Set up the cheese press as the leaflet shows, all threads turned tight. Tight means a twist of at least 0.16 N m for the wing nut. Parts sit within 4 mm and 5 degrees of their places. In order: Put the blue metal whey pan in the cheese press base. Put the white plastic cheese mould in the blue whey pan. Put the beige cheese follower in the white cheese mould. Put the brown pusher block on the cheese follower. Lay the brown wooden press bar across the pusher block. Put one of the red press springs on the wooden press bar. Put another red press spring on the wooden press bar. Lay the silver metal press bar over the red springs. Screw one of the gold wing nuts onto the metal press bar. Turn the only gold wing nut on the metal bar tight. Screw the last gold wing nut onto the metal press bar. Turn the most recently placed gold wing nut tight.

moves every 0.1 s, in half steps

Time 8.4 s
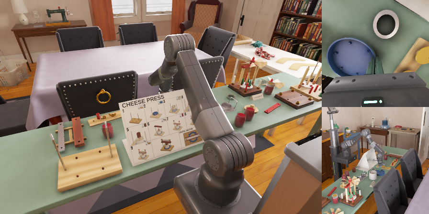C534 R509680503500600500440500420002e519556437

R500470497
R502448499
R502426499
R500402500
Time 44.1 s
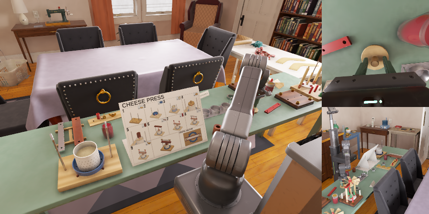C534 R653677510500600500407500463044e601578444

hold
R499498498500500500460
R499498498500500500460
R499498498500500500477
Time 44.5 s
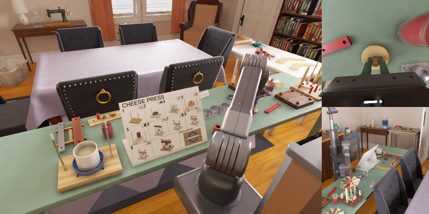C534 R653677510500600500407500463021e601578444

hold
R499490498
R499478498
R499456498
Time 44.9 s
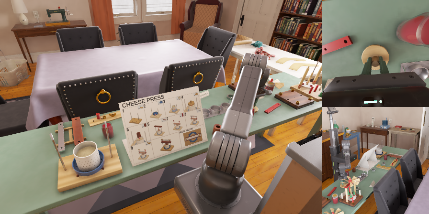C534 R653674510500600500407500463020e601577444

R499434496
R499408496
R500386497
R487376493
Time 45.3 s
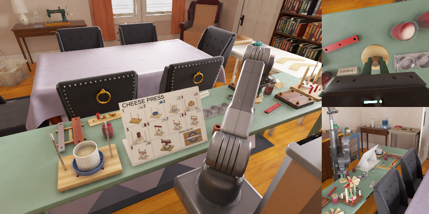C534 R653654510500600500407500463020e599568440

R463378478
R435392462
R412412449
R399434439
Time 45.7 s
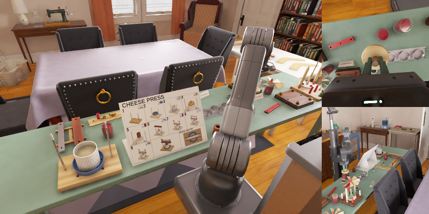C534 R638633501501600500407501463020e590548430

R394448433
R392456427
R390464424
R389470422
